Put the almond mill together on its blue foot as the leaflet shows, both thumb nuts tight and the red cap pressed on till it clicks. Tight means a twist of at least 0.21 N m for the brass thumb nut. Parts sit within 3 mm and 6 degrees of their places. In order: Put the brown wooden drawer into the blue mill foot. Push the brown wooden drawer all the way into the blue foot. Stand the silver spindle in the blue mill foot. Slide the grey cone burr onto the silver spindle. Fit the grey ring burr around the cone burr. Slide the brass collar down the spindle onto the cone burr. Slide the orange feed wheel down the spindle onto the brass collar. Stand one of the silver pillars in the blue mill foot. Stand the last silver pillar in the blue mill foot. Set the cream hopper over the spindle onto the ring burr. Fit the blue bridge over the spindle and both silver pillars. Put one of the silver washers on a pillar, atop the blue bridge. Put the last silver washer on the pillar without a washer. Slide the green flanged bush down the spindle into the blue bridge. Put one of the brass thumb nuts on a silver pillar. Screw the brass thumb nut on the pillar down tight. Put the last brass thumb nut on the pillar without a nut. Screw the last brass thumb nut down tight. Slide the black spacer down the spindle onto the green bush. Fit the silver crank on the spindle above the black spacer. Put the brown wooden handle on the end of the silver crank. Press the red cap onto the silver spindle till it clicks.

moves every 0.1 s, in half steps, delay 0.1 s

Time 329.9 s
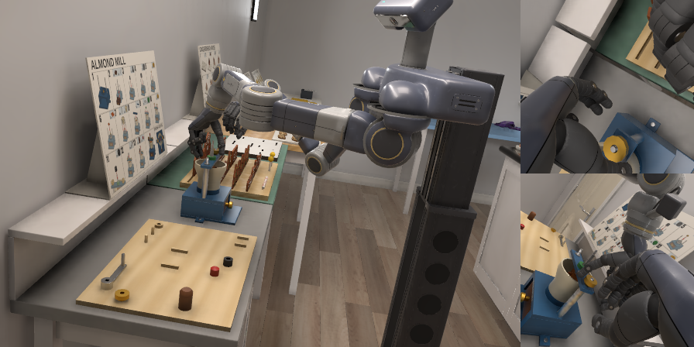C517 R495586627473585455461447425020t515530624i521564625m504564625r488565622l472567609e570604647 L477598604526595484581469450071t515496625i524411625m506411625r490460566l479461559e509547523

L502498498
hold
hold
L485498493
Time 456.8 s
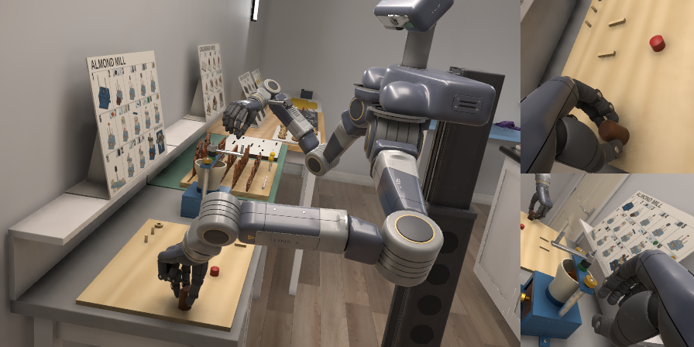C517 R495586627473585455461447425020t515530624i521564625m504564625r488565622l472567609e570604647 L483630457500600500555500417018t515469624i524436625m506436625r491459562l479460556e571579425

Lr499500497l500500498
hold
L502484500r500499497l500499498e498484494
L502458500
L503444510
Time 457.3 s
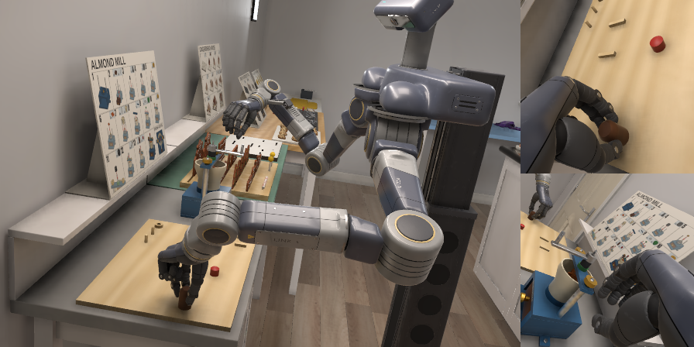C517 R495586627473585455461447425020t515530624i521564625m504564625r488565622l472567609e570604647 L483628457500600500555500417018t515469624i523436625m506436625r490459559l479459553e571576424

L506446526r500499498l500499498
L510452551
L512456579500500502500e492478495
L513458595e484476495
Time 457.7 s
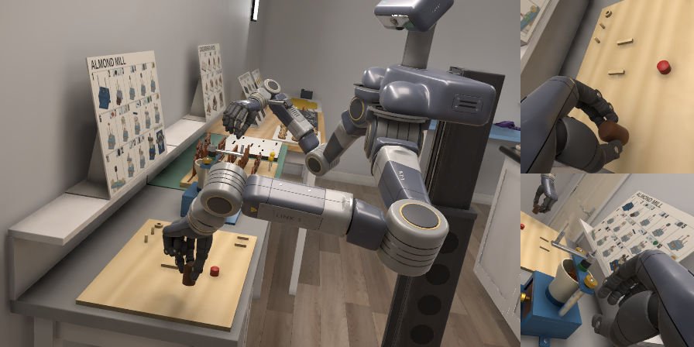C517 R495586627473585455461447425020t515530624i521564625m504564625r488565622l472567609e570604647 L484616465499600500555500417018t515469624i523436625m506436625r490458556l478458551e570571422

L515458601e472480498
L515458601e464476499
L515460601e456474501
L515460599500500502500e450470504
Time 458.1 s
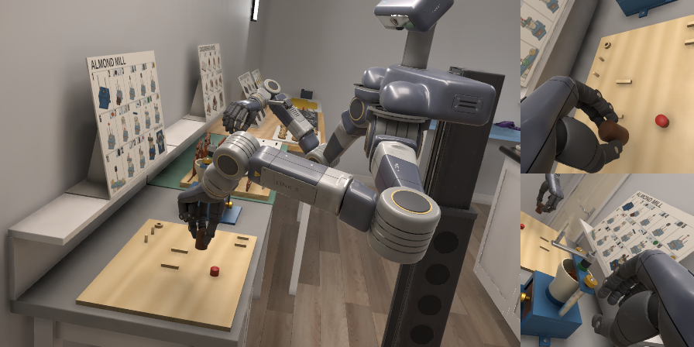C517 R495586627473585455461447425020t515530624i521564625m504564625r488565622l472567609e570604647 L487607487499600500555500417018t515469624i523436625m506436625r490458556l478458551e563565422

L517458599e442466508
L517458601e429464517
L515460601500500502500e424466524
L515460601e420462530
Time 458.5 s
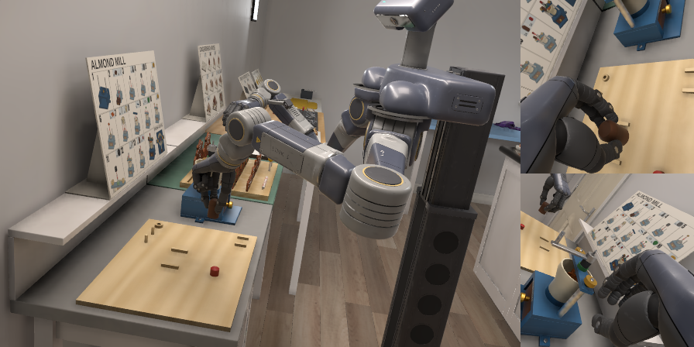C517 R495586627473585455461447425020t515530624i521564625m504564625r488565622l472567609e570604647 L491598509498600499555501416018t515469624i523436625m506436625r490458556l478458551e548557426

L515458599502500502500e419454540
L515458599
L515458599
L515458601500500502500e419456570
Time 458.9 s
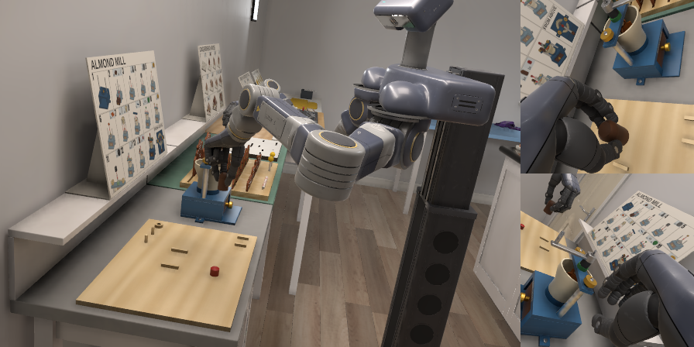C517 R495586627473585455461447425020t515530624i521564625m504564625r488565622l472567609e570604647 L494590531497600500555501416018t515469624i523436625m506436625r490458556l478458551e530548437

L515458599e426450580
L515458599e434452587
L515460599e443456592
L517460599500500502500
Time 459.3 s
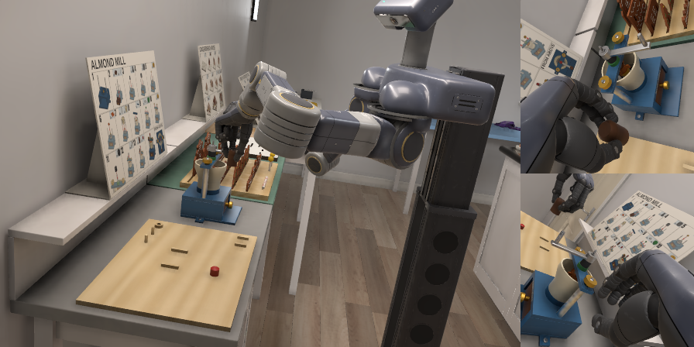C517 R495586627473585455461447425020t515530624i521564625m504564625r488565622l472567609e570604647 L497582551496600499555502416018t515469624i523436625m506436625r490458556l478458551e518539451

L517460599
L515468599502500502500e469470600
L515478597e477476602
L514494581500500502500e484488585
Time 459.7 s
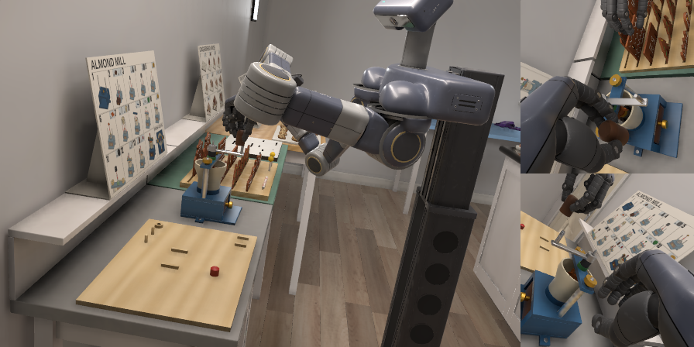C517 R495586628473585455461447425020t515530624i521564625m504564625r488565622l472567609e570604647 L500574574496600499555502416018t515469624i523436625m506436625r490458556l478458551e509531473

L510516553500500502500e490502557
L506520526t500487496r499499499
L502510506
hold
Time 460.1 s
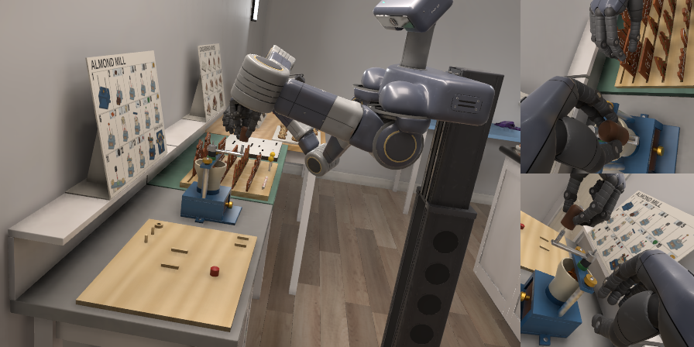C517 R495586628473585455461447425020t515530624i521564625m504564625r488565622l472567609e570604647 L502576587495600499555502416018t514469624i523436625m506436625r490457556l478458551e507530487

hold
hold
hold
hold
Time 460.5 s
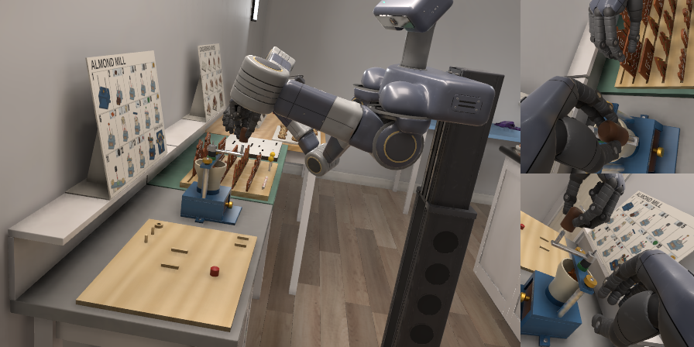C517 R495586628473585455461447425020t515530624i521564625m504564625r488565622l472567609e570604647 L502576587495600499555502416018t513469624i523436625m506436625r490457556l478458551e507530487

hold
L502500494
hold
hold
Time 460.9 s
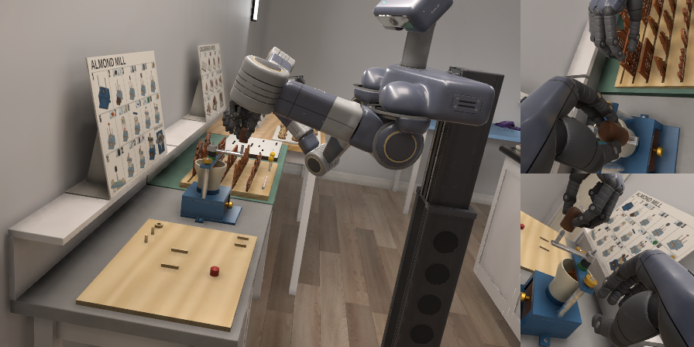C517 R495586628473585455461447425020t515530624i521564625m504564625r488565622l472567609e570604647 L502576587495600499555502416018t513469624i523436625m506436625r490457556l478458551e507530487

L504498498
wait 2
L502502498504500500500t503487497
L502504496508500497500
L502504496
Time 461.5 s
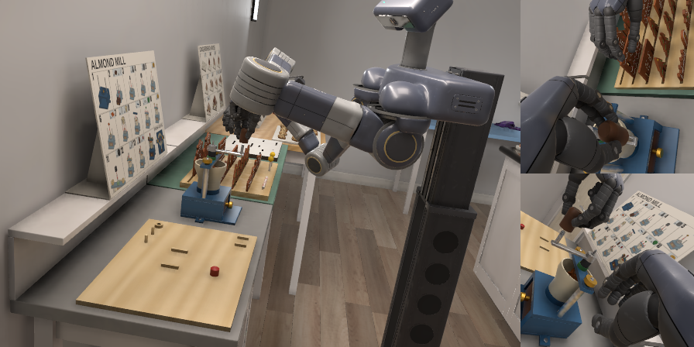C517 R495586628473585455461447425020t515530624i521564625m504564625r488565622l472567609e570604647 L502576587496600502555504416018t514469624i523436625m506436625r490457556l478458551e506531485

L502504498
L502506498502500500500
L502506498
L502506498
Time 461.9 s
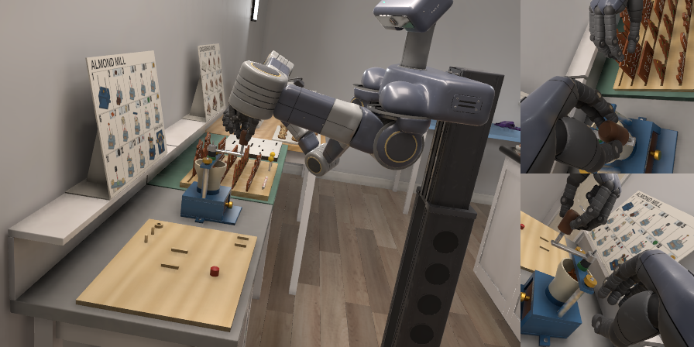C517 R495586628473585455461447425020t515530624i521564625m504564625r488565622l472567609e570604647 L502578587496600503555505416018t514469624i523436625m506436625r490457556l478458551e506533485

L502506498
L502504498
hold
hold
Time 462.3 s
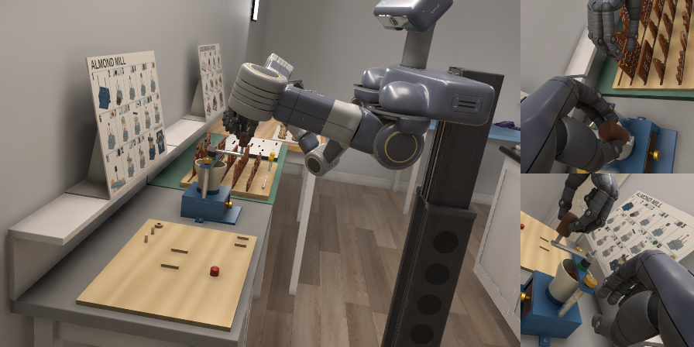C517 R495586628473585455461447425020t515530624i521564625m504564625r488565622l472567609e570604647 L502579587496600504555505417018t514469624i523436625m506436625r490457556l478458551e506533485

L501514492
L499528488
L499528490
L502518494e500504496
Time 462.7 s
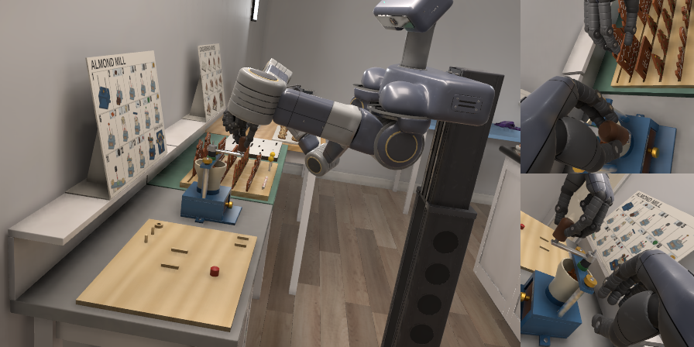C517 R495586628473585455461447425020t515530624i521564625m504564625r488565622l472567609e570604647 L501584586496600504555505417018t514469624i523436625m506436625r490457556l478458551e506536483

L502508498
hold
hold
hold
Lt500493498i500504499m500503499
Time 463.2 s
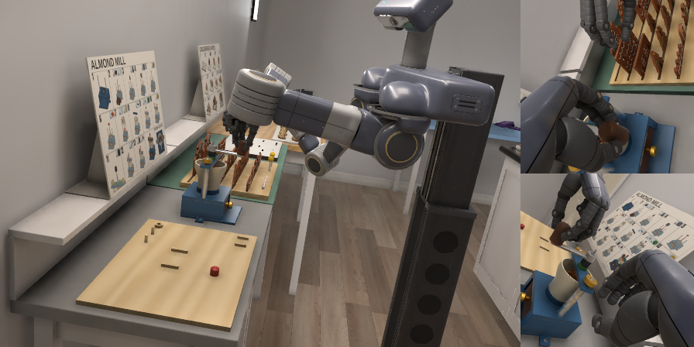C517 R495586628473585455461447425020t515530624i521564625m504564625r488565622l472567609e570604647 L501585586496600504555505417018t514469624i523436625m506436625r490457556l478458551e506536483

Lt499500500i500501500m500501500
Lt500502500i500498500m500498500
Lt501502500i499497500m500497500
Lt501503500i500496500m500496500
